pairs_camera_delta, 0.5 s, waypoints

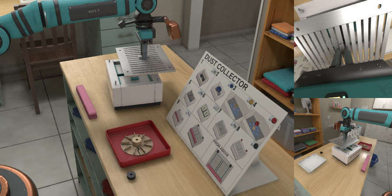R -13 -175 1384, 0 84 54, -21 -52 83, 12. Camera 775, 1 -84 -54

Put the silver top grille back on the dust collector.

position x=-48 y=+22 z=+8 rotation rx=+0.0 ry=-0.1 rz=+0.2 grip=-12
